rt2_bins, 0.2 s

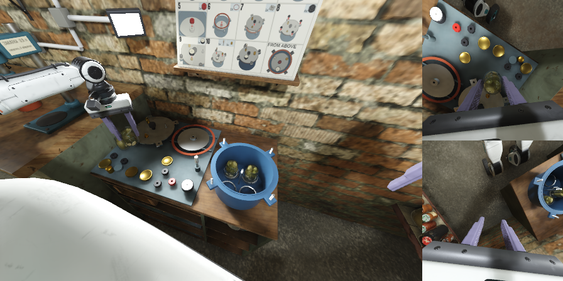R 422 -291 287, 0 0 -100, 51 86 0, 50. L 383 529 159, 1 0 -100, -73 68 -1, 57. Base. Head 25 46. Camera 143 34 567, 63 29 -72, 42 -91 0

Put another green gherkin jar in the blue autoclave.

0 128 128 128 128 128 128 156 130 89 144 128 129 100 167 128 128 128 128 128
